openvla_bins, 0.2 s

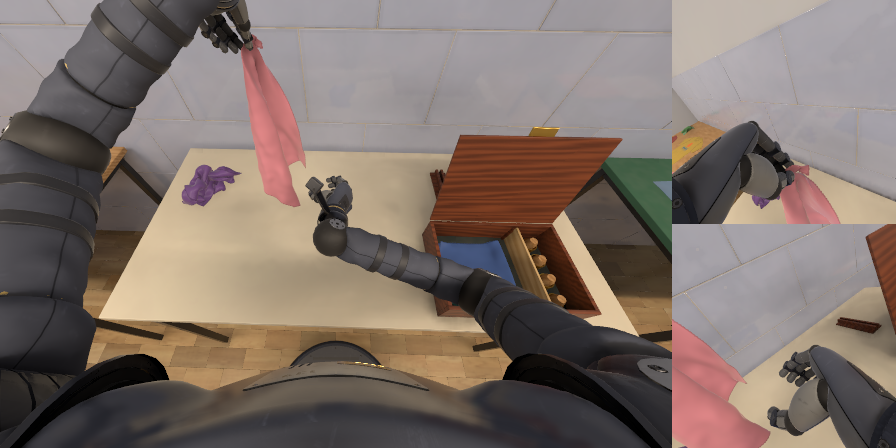R -39 -98 641, -55 -29 78, 78 -53 35, 45, tips 15 17 124, 21 77 125, 4 77 125, -13 78 122, -28 79 109. L -177 -357 456, 10 11 99, 72 68 -15, 0, tips 13 -35 124, 19 -49 125, 2 -48 125, -12 -47 122, -28 -49 109. Base. Head 0 57. Camera 708, 0 -54 -84

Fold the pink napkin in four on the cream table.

128 128 128 128 128 128 119 128 128 128 128 128 128 128 128 128 128 128 128 128 128 128 128 128 128 128 128 128 0 128 128 128 128 128 128 128 128 128 128 128 128 128 128 128 128 128 128 128 128
